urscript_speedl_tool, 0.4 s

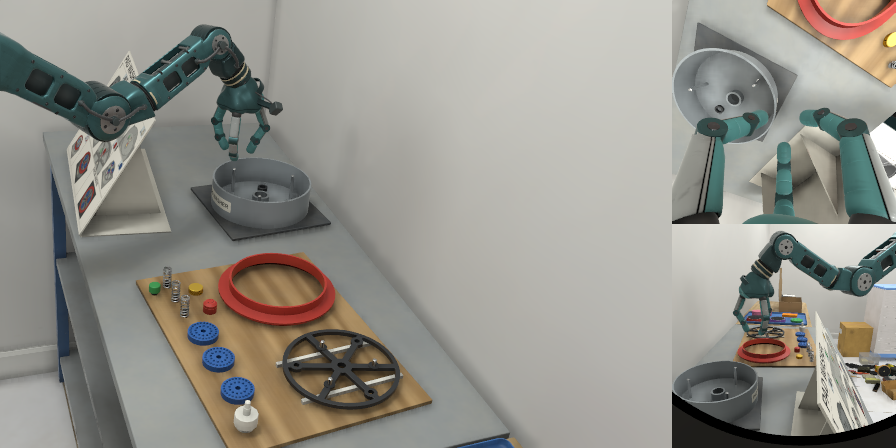R -112 741 1599, 0 100 1, -90 1 -44, 44, tips 0 -30 152, 26 15 152, -27 15 152. Base. Camera 945, 7 49 87, 99 -13 0

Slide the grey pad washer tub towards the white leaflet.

speedl(in_tool([0.000, 0.001, 0.092, 0.00, 0.00, 0.00]), a=5)
rq_move(179)
set_thumb([0.000, 0.000, 0.000])
set_index([0.000, 0.000, 0.000])
set_middle([0.000, 0.000, 0.000])
set_base([0.000, 0.000, 0.000])
